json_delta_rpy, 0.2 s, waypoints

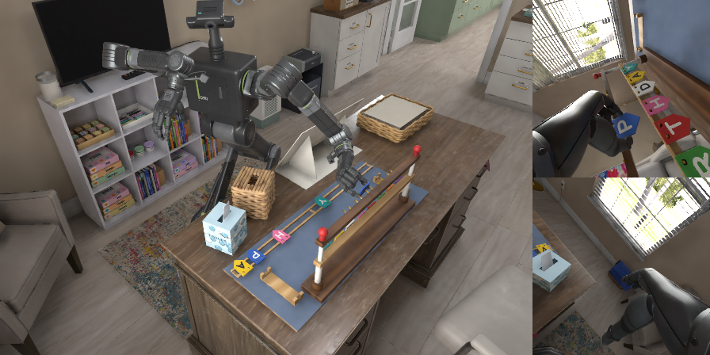R 430 76 1148, 0 0 -100, 100 0 0, 96, tips 15 -12 123, 21 106 124, 4 106 125, -13 107 122, -28 104 102. L 311 722 1009, 29 87 -39, -95 31 0, 26, tips 15 -19 124, 15 -75 125, 7 -45 63, -10 -43 56, -22 -42 51. Base. Camera 1325 866 1838, -70 -35 -62, -43 90 -1

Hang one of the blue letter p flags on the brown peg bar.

{"right": {"position": {"x": 0.0, "y": -0.1, "z": 0.0}}, "left": {"position": {"x": 0.5, "y": 3.2, "z": -1.0}, "grip": 0.11, "thumb": {"thumb_x": 0.5, "thumb_y": -11.6, "thumb_z": -1.9}, "index": {"index_x": 1.2, "index_y": 11.8, "index_z": -1.9}, "middle": {"middle_x": 0.0, "middle_y": 0.0, "middle_z": -0.1}, "ring": {"ring_x": -0.3, "ring_y": 0.6, "ring_z": 0.2}, "little": {"little_x": 0.4, "little_y": 0.0, "little_z": -0.1}}, "base": {"forward": 0.1, "left": 0.0, "turn_left": 0.0}}
